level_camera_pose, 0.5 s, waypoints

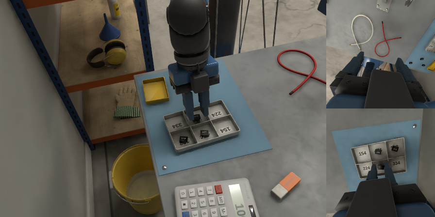R 38 495 413, 7 97 -23, -96 0 -29, 24. L 361 330 558, 0 100 0, -94 0 -34, 94. Camera 528, -6 76 65, 100 8 0
R510624353507597477404500471024 L590583389500600500406500466094

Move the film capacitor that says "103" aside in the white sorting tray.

R509627353507597477404500471024
